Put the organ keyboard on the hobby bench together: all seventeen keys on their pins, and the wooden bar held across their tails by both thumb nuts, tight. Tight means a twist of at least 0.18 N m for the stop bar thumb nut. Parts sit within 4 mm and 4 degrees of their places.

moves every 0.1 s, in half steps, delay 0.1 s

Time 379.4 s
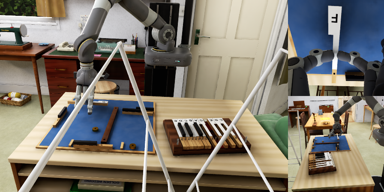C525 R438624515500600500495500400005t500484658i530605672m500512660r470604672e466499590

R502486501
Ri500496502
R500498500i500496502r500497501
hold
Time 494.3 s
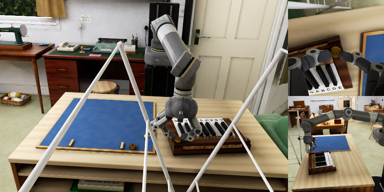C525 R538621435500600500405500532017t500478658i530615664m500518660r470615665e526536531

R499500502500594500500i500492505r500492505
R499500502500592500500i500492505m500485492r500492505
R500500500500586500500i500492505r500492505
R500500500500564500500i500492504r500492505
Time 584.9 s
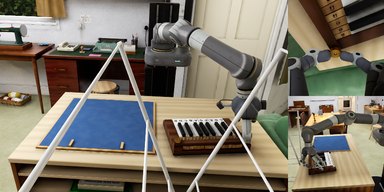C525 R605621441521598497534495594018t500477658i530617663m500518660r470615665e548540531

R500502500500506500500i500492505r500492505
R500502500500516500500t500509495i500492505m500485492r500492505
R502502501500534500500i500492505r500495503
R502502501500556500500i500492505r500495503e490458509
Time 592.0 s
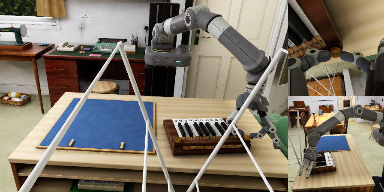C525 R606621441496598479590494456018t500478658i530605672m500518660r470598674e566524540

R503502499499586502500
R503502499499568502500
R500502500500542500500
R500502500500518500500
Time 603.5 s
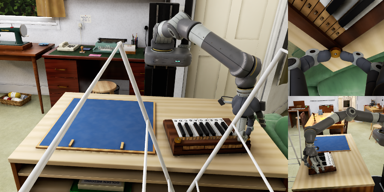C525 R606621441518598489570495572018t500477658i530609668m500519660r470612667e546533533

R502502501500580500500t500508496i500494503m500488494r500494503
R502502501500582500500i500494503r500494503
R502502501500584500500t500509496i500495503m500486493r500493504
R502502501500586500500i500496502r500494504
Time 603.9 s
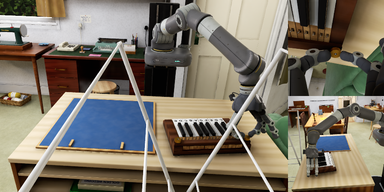C525 R606621441509598480598495517018t500477658i530602672m500519660r470604671e555523537

R502502501502590501500i500496502m500485492r500494503
R503502499502592501500i500495502r500495503
R503502499499590502500
R503502499499588502500i500497502r500497501
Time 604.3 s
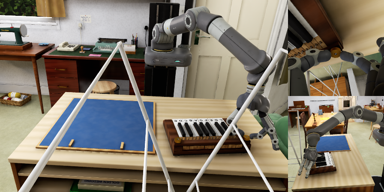C525 R606621441494598480586495450018t500478658i530597675m500519660r470598675e566525540

R503502499500580500500
R501502498500556500500
R500502500500532500500
R500502500499514502500
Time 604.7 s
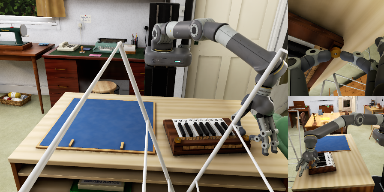C525 R606621441485598485551495414018t500478658i530595676m500519660r470595676e574537539

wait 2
Rt500506497m500490495
Rt500501499m500497499
Rt500499500m500501500
Rt500497500m500503500
Rt500496500m500504500
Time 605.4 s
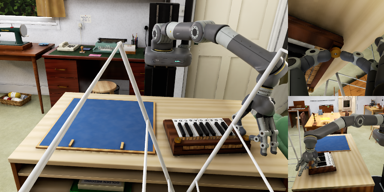C525 R606621441484598486547495412019t500477658i530595676m500519660r470595676e575539539

R500500500t500497500
Rt500499500i500511494r500511494
Ri500517491r500517491
Ri500523486r500517490
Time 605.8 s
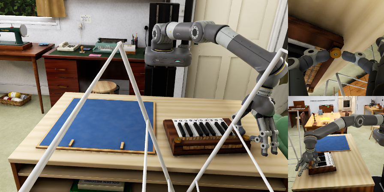C525 R606622441484598486548495412025t500474658i530600674m500523660r470600673e575540539

Ri500516489r500515490
R500498500500496500500i500510492r500513490
R500498500500486500500i500505496r500510492
R499500502501470498500i500505496r500506495
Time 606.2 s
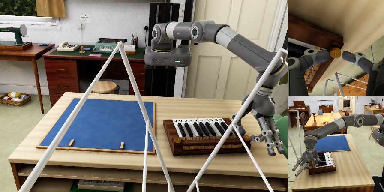C525 R606621441484598485550495414025t500474658i530618663m500523660r470620661e575539539

R499500502501442498500i500505496r500503497
R497498501500420500500i500503497
R497498503500412500500r500501499
R498500504500410500500i500502498
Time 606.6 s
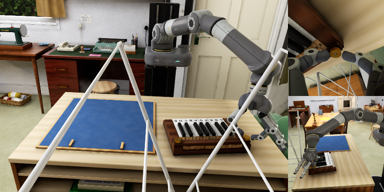C525 R606622441493598480585495447025t500474658i530623658m500523660r470624657e570528540

R497500501501410498500
R498498499501412498500
R496498498501414498500
R496500498500416500500
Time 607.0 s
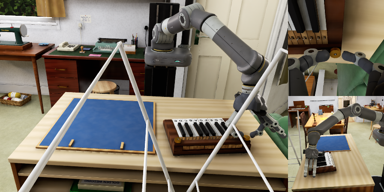C525 R606621441507598480599495514025t500474658i530624657m500523660r470624657e559522539

R496502498500418500500e454528480
R498502499501420498500e450546475
R497500497501424498500e459556479
R498500499500426500500e476564480
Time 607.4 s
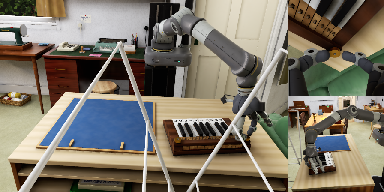C525 R606621441518598489572495569025t500474658i530625657m500523660r470624657e549528534

R500500500500436500500
R498502499500454500500e510538493
R500500500500472500500
hold
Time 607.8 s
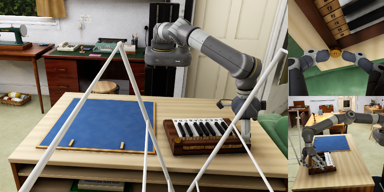C525 R605622441521598497536495593025t500474658i530625657m500523660r470624657e547539531

R500500500500498500500
hold
hold
Rt500505500m500494500
hold
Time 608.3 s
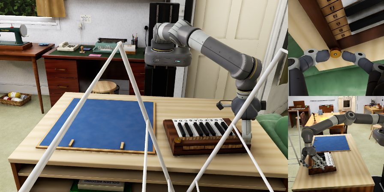C525 R605622441521598498534495594025t500475658i530625657m500523660r470624657e548541531

Rt500505500
Rt500499500m500499500
Rt500502498i500498502m500494497r500499502
Ri500495505r500497503
Rt500503498i500494505m500494497r500495505
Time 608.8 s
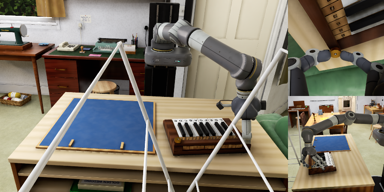C525 R605621441521598498534495594019t500477658i530624657m500518661r470625657e548541531

Ri500496503r500493506
R500500500500504500500i500499501
R500500500500516500500i500502498r500498502
R502500501500532500500t500504498i500502498m500493497r500497502
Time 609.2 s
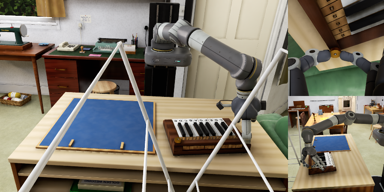C525 R605621441521598497535495594018t500477658i530615665m500518660r470618663e548540531

R502500501500552500500e493460506
R502500501500566500500t500505498i500495503m500492496r500497502e509444515
R504502502500574500500t500506498i500493505m500491496r500495504e528438521
R502502501500578500500i500492505m500490495r500494504e546444525
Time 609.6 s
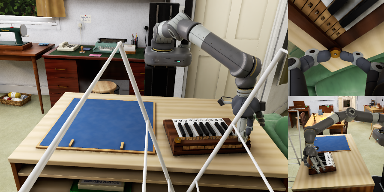C525 R606622441519598490567495574018t500477658i530616664m500518660r470615665e547532533

R502502501500580500500t500507497i500492505m500489495
R502502501500582500500i500493504
R502502501500584500500t500508497i500494504m500488494r500496503
R503502499502588501500t500508496i500495503m500487493r500494503
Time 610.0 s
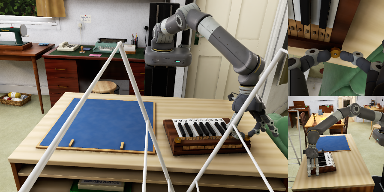C525 R606622441510598481597495522018t500477658i530606670m500518660r470609669e556522538

R503502499502590501500i500495503m500486493
R503502499500590500500t500509496i500495502m500485493r500496502
R501502498500590500500i500495502m500484492r500494503
R501502498499590502500i500496502r500493503
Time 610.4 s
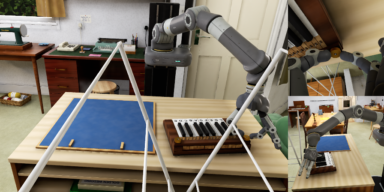C525 R606622441496598480589495455018t500477658i530600674m500519661r470603672e567525540

R501502498499576502500
R500502500500550500500t500509495i500498501r500496502
R500502500500526500500
R500502500500510500500
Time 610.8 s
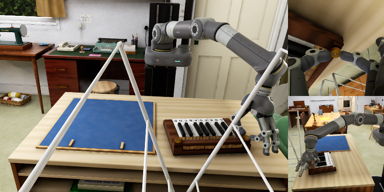C525 R606621441485598485552495415018t500477658i530596675m500519661r470596675e575537540

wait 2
R500502500500500500500t500505498m500491496
Rt500501500m500499500
Rt500499500m500501500
Rt500497500m500503500
Rt500496500m500504500
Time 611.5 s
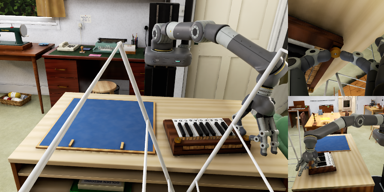C525 R606621441484598485547495412018t500477658i530595676m500519661r470595676e576539539

hold
Rt500499500i500511494m500503500r500511494
Ri500517491m500501500r500517491
Rt500501500i500517490r500517490
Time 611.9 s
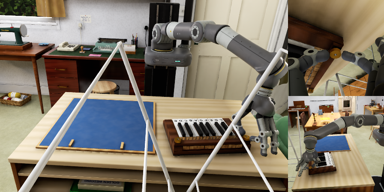C525 R606622441484598486548495412026t500474658i530597675m500523661r470597675e576539539

Ri500515490m500500499r500516489
R499498502500494500500i500513490r500514490
R499498502500484500500i500510492r500511492
R498498499500464500500i500506495r500506495
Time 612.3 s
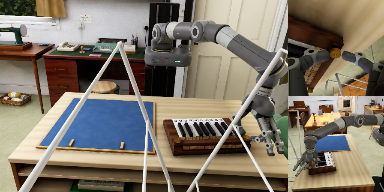C525 R606622441485598485549495413025t500475658i530618662m500523660r470618662e575538540

R497500501500438500500
R497498501500418500500r500502498
R497498503500410500500
R497500501500410500500
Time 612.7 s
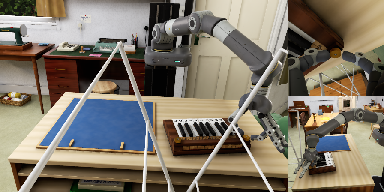C525 R606622441492598480582495442025t500475658i530624657m500523660r470622660e570527540

R497500501501410498500
R497498501501412498500
R496498498500414500500
R498500499500416500500
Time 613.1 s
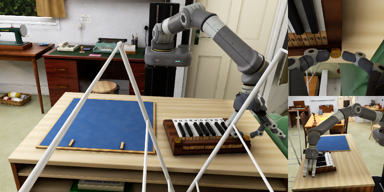C525 R606622441507598480600495509025t500475658i530624657m500523660r470623659e559522539

R498502499501420498500e457530479
R498502499501422498500e452548474
R496500498500424500500e459560473
R497500497500426500500e478566479
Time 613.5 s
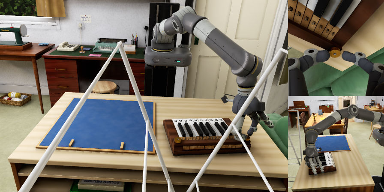C525 R606622442517598488575495566025t500475658i530624657m500523660r470623659e549528534

R499500497500438500500e498558486
R500502500500458500500
R500500500500476500500
hold
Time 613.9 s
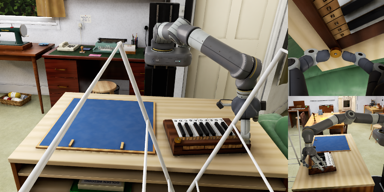C525 R605622441521598497538495592025t500475658i530624657m500523660r470623659e547540531

hold
hold
Rt500505500m500495500r500502498
hold
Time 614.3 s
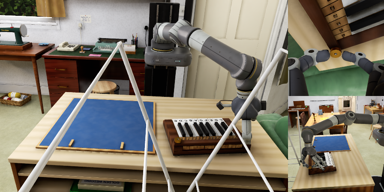C525 R605621441521598498534495594025t500475658i530624657m500523660r470623659e548541531

R500502500m500495500
Rt500499500m500495500r500502498
Rt500501498m500496498
Rt500504497i500494505m500492496r500499501
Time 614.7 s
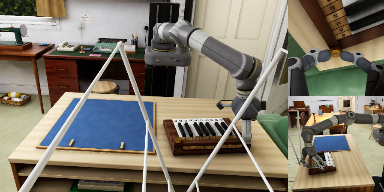C525 R605621441521598497534495594018t500477658i530624657m500519660r470622659e548541531

R500502500t500508495i500493506m500487493r500495504
Rt500509496i500492506m500486493r500492506
Rt500510496i500492506r500491507
Ri500492506m500485493r500492506
